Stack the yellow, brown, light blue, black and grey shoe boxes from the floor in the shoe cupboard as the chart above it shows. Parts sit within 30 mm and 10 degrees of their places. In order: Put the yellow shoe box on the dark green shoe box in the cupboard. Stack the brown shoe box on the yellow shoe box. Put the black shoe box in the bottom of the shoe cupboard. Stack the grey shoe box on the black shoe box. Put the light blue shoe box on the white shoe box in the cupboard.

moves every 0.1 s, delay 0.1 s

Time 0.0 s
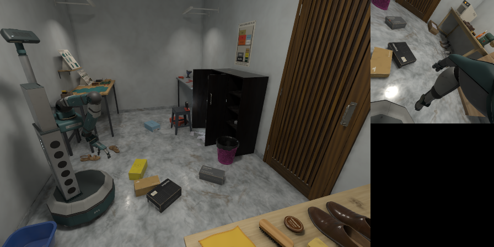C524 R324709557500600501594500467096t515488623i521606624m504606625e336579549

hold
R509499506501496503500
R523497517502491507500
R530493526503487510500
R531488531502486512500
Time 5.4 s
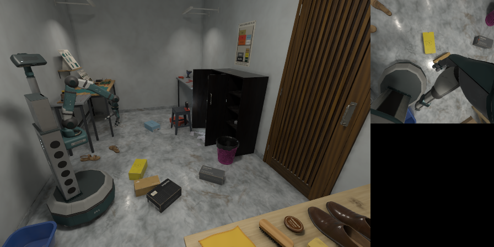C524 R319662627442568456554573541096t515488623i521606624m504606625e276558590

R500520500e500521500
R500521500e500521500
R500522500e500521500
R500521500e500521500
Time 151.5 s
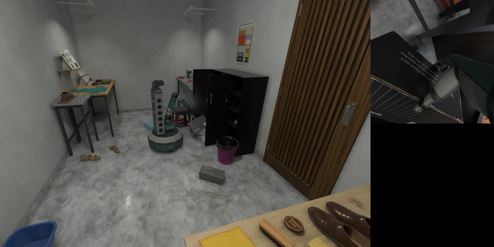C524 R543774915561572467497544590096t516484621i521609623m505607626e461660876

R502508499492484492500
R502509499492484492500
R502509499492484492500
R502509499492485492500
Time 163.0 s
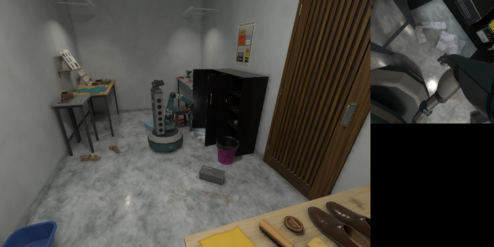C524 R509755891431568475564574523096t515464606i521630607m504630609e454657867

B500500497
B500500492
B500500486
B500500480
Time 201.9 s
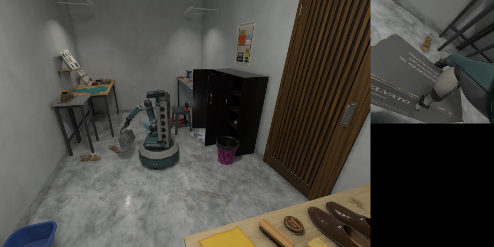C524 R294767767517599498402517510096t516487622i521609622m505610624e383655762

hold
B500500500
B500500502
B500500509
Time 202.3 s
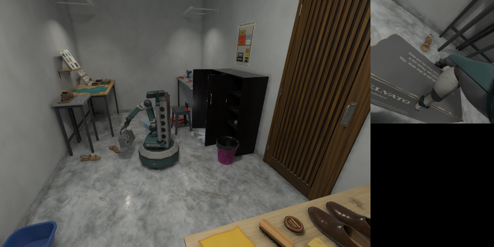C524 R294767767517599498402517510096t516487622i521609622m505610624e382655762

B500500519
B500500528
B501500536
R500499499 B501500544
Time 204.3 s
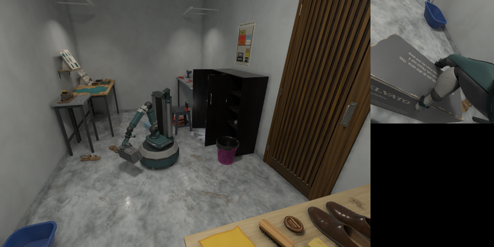C524 R332767672512599513433517428096t516487622i522609622m505610624e389655739

B500500551
R500498500 B500500543
Rt498528502i498461505m500478502 B500500535
R500499500 B500500526
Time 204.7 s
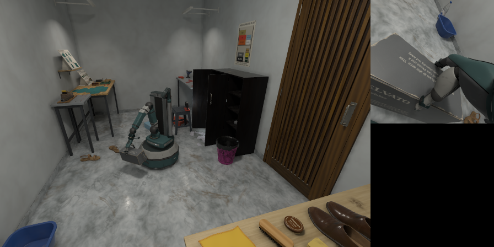C524 R346767662510599514444517419096t516487622i522609622m505610624e392655737

B500500518
R500499500 B500500509
B499500504
B496500506
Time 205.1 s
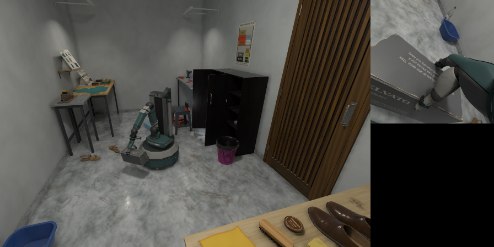C524 R350767659509599515448517416096t516486622i521609622m505610624e394655736

R500499500 B492500514
B488500522
B484500529
B481500536
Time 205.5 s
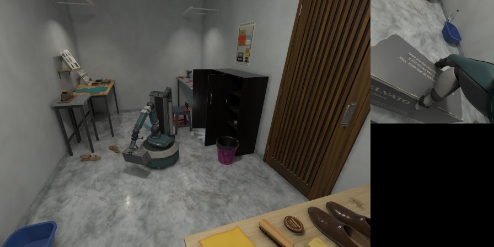C524 R356767660508599515452517414096t516486622i521609622m505610624e396655738

R501498500 B477499543
B474499549
B471499553
B468498559
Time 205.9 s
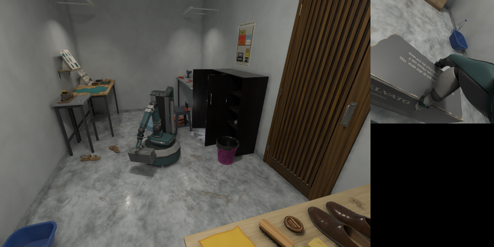C524 R374767663506599516463517409096t516486622i521609622m505610624e403655746

B465498564
R501499500 B462498568
B460497573
B459497577
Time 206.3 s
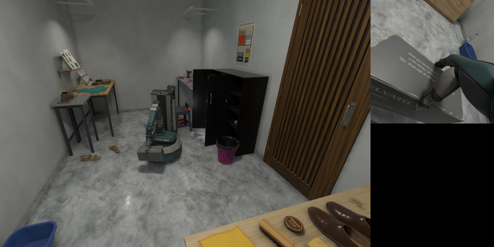C524 R400767673503599517481517403096t516486622i521609622m505610624e411655758

B457497579
B455496581
B453496584
B453496583
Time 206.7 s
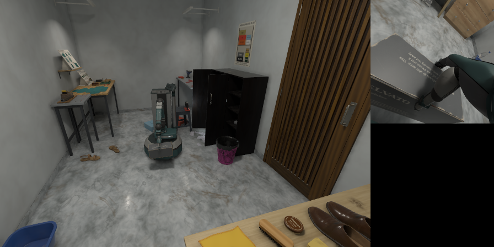C524 R428767691499599517505517402096t516486622i521609622m505610624e419655776

R501499500 B453496584
B453496585
B453496584
B453496583
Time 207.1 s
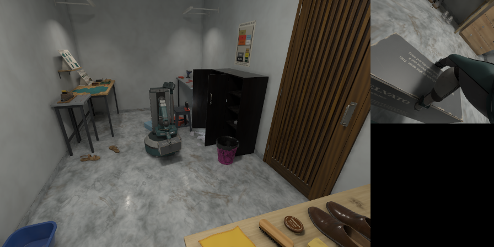C524 R453767718495599516530517406096t516486622i521609622m505610624e422655798

B454496581
B455496580
B456496577
B458496573
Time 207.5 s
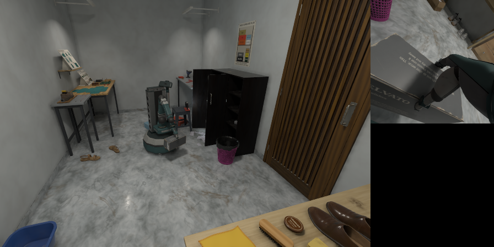C524 R469767748491599515553517417096t516486622i521609622m505610624e420655819

B460497570
B463497566
Ri498460505 B465497562
B468497556
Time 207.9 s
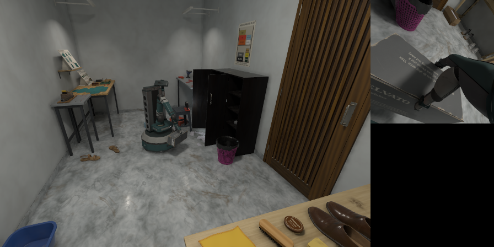C524 R477767777488599512569517430096t516486622i521609622m505610624e413655836

R500498500 B470498551
B474498545
R500499500 B477498540
B481498534
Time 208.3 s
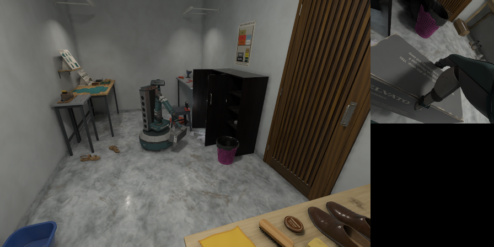C524 R478767799486599510579517441096t516486622i521609622m505610624e406655848

R500499500 B484498527
B488499521
B492499515
R500499499 B496499509
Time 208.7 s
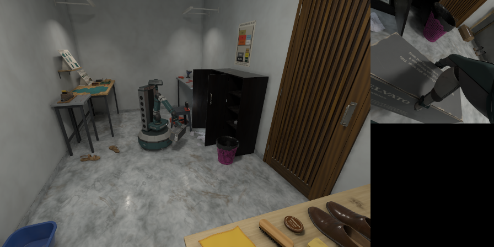C524 R477767810485599509583517447096t516486622i521609622m505610624e401655854

B499499507
B503499512
B507499523
R501499501 B512499536
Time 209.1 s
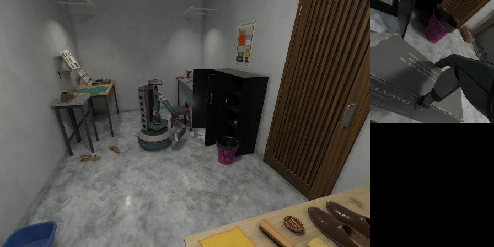C524 R479767812485599509585517450096t516486622i521609622m504610624e402655854

B515499548
B518500559
R500499501 B521500568
Rt496528502i499459505 B524501575
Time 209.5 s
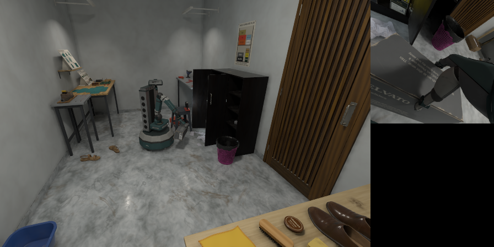C524 R491767822484599507590517460096t516486622i521609622m504610624e408655854

B526501583
B527502589
B527502592
B528502591
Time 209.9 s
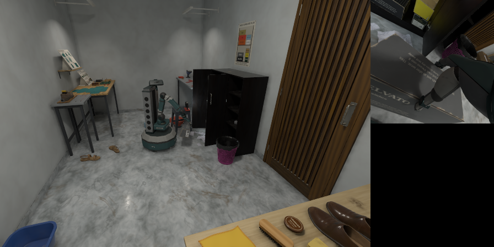C524 R508767844483599503597517481096t515486622i521609623m505610624e419655857

R500499501 B528502588
B526503585
B524503580
B522502569
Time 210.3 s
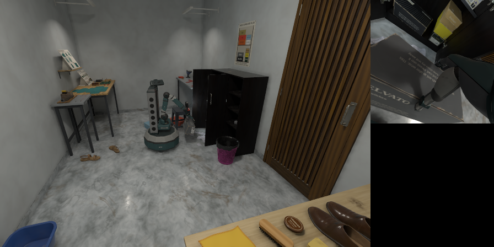C524 R520767871483599499598517504096t515486622i521609623m505610624e431655862

B520502559
R500498500 B516502550
B512501538
R500499499 B508501524
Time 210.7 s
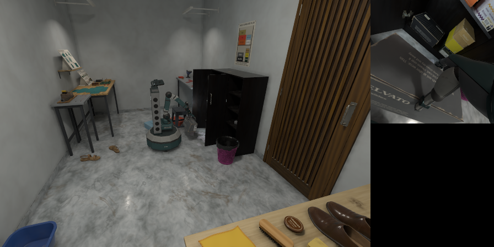C524 R525767890483599496596517520096t515486622i521609623m505610624e439655868

B505501511
hold
hold
R501498500
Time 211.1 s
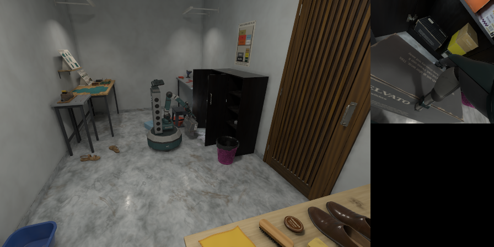C524 R526767894483599496596517523096t515486622i521609623m505610624e441655870

hold
R500499500
hold
hold
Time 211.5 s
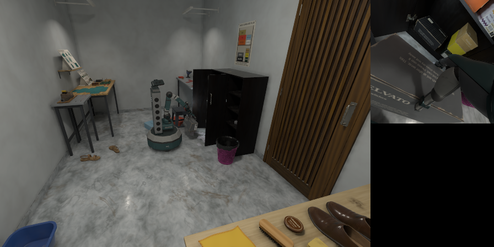C524 R526767893483599496596517523096t515486622i521609623m505610624e441655870

R503499488500504500500 B500500500
R506499477500507500500
R505498478500506500500
R503498485500504500500
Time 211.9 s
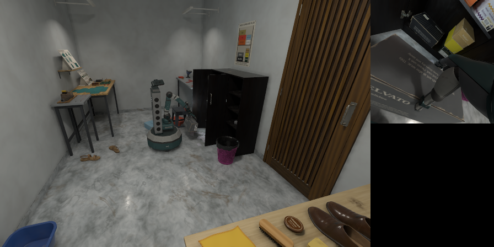C524 R527767888483599497597517517096t515486622i521609623m505610624e441655869

R502499491
R501499495500501500500
Rt498528502
hold
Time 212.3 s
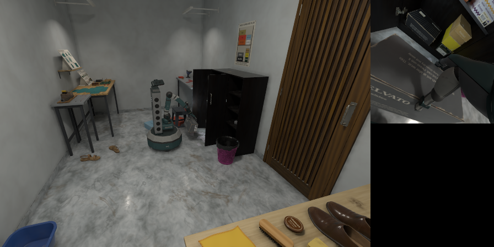C524 R528767885483599498598517514096t515486622i521609623m505610624e441655869

hold
R504500504497493500500
R507500509494485499500
R508500512493482498500
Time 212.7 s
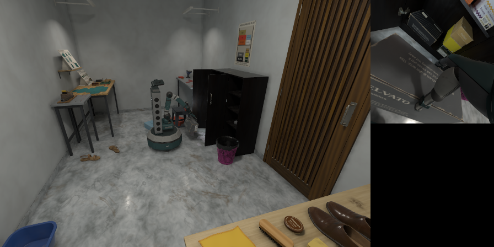C524 R529767885484598493596517520096t515486622i521609623m505610624e442655869

R508500512493482498500
R508501512493483498500
R508500512493483498500
R507500512493483497500
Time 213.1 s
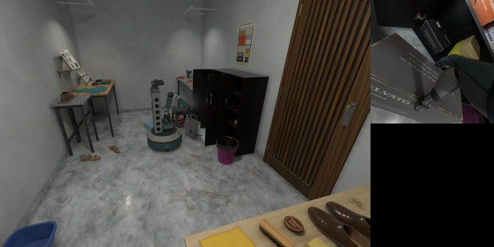C524 R533768890490597479588518543096t516486622i521609623m505610624e446656870

R507500512493483497500
R507501512493483498500
R507501512493483497500
R506500512493483497500
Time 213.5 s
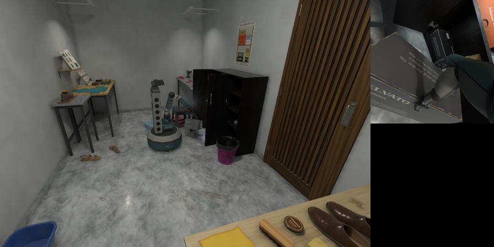C524 R536768894501595468575521563096t516486622i521609623m505610624e449657872

R506501512493483497500
R506501512493483497500
R506501511493483496500
R505501510493483496500
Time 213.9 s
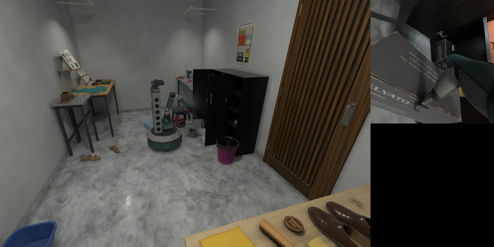C524 R540769899515591460558525578096t516486622i521609623m505610624e452657874

R504501509493483496500
R503501509492483496500
R503502508492483496500
R503502506492483495500
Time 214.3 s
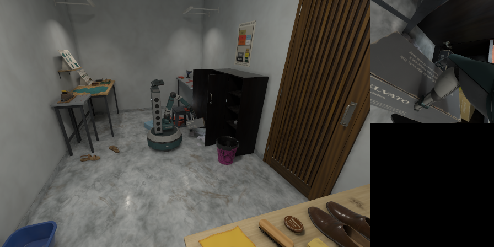C524 R542769903531585456538531587096t516486622i521609623m505610624e454658876

R503502505492483495500
R502502505492484495500
R502502504492484495500
R502502503492484494500
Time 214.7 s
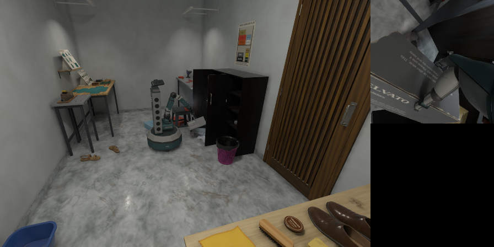C524 R544771906550576457515541590096t517486622i521609623m505610624e455659878

R501503502492484494500
R501503501492484493500
R501502501491484493500
R501503500491484494500
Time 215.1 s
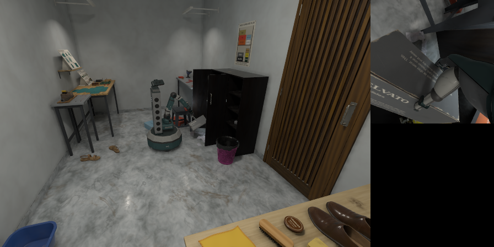C524 R545772907564567462500549587096t517486622i521609623m505610624e456659878

R501503500491485493500
R501503500491485493500
R501503500491485493500t495528502i500460505
R502503501491485493500
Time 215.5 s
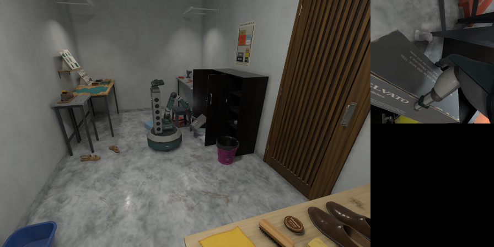C524 R546773908578556471486561578096t517486622i521609623m505610624e456659879

R503503501490485492500
R505504502491485491500
R508505504491485491500
R511507507491485491500
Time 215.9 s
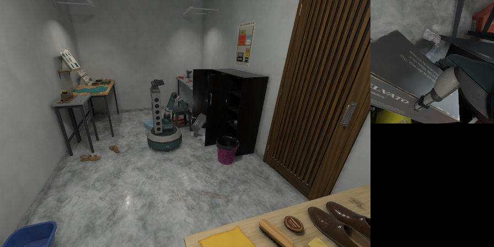C524 R548774910589543484477573565096t517486622i522609623m506610624e458660880

R514507508491486490500
R516508510491486490500
R518509512491487489500
R521510514492487489500
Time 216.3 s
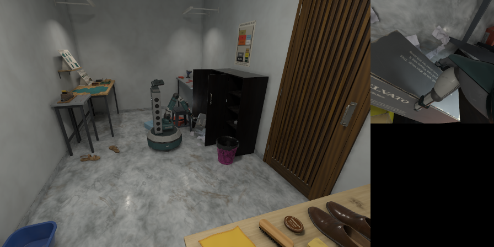C524 R554778915596529499475584549096t517486622i522609623m506610624e465663883

R524511517492487488500
R526512519492487487500
R528513521492488487500
R529513523492488487500
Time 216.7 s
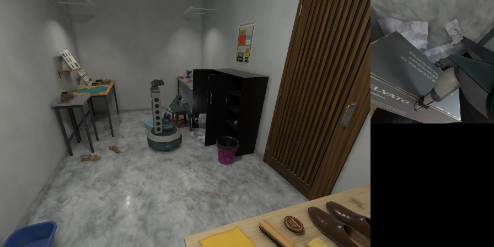C524 R565782924598513515482592534096t517486622i522609623m506610624e475671889

R530513525492488486500
R531513527492489486500
R529513526493490487500
R518508516495494491500
